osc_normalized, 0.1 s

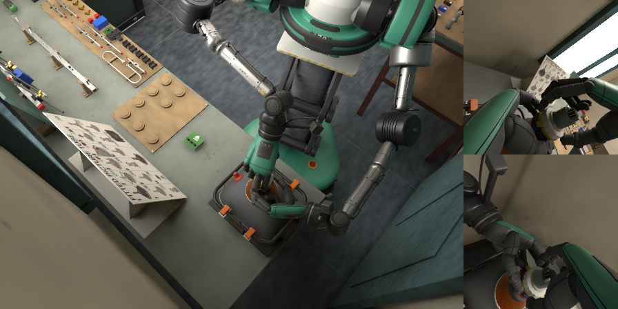R 556 12 262, 0 -1 -100, 100 9 0, 54, tips 15 12 124, 24 82 126, 6 81 125, -10 40 66, -22 39 60. L 560 17 235, -61 -79 -9, -79 59 18, 44, tips 15 -18 124, 23 -76 125, 6 -77 125, -10 -43 56, -24 -42 51. Base. Camera 932 95 1152, -40 -19 -90, -42 91 0

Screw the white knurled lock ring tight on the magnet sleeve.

[-0.002, 0.000, 0.002, 0.007, -0.012, 0.195, -0.12, 0.000, 0.000, 0.000, 0.000, 0.000, 0.000, 0.000, 0.000, 0.000, 0.000, 0.000, 0.000, 0.000, 0.000, 0.000, 0.000, 0.000, 0.000, 0.000, 0.000, 0.000, 0.40, 0.000, 0.000, 0.000, 0.000, 0.000, 0.000, 0.000, 0.000, 0.000, 0.000, 0.000, 0.000, 0.000, 0.000, 0.000, 0.000, 0.000, 0.000]
